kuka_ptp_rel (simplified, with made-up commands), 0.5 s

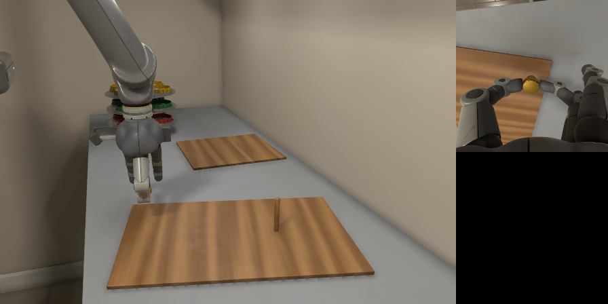R joints 65 50 28 115 -58 32 -85, 419 -312 54, 0 0 -100, 23 97 0, 26, tips 0 -27 158, 30 102 173, 0 22 160, -30 104 173. Torso joints 917. Base. Camera 277 -1125 434, 37 87 -33, 92 -39 -1

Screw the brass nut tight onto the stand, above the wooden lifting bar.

PTP_REL {A1 -7.43, A2 -7.36, A3 5.24, A4 8.92, A5 -1.48, A6 0.79, A7 3.33}
GRIP(10.9)
